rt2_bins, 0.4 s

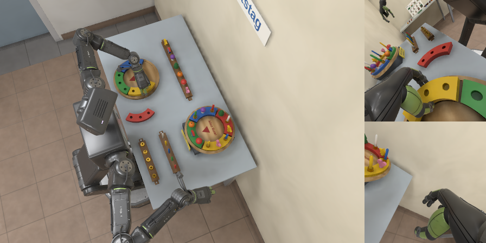R 351 -430 235, 5 -1 -100, 99 -15 5, 60, tips 15 9 125, 24 84 126, 6 84 125, -10 40 66, -21 39 60. L 278 317 47, 0 -2 -100, -4 100 -2, 43, tips 15 -18 124, 24 -76 125, 6 -76 125, -10 -42 56, -22 -41 51. Base. Camera 182 -558 1712, 14 33 -93, 93 -38 1

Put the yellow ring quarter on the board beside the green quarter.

0 128 128 128 128 128 128 94 128 128 128 128 128 128 128 128 128 128 128 128 128 128 128 128 128 120 127 128 128 179 128 128 128 128 128 128 128 128 128 128 128 128 128 128 128 128 128 128
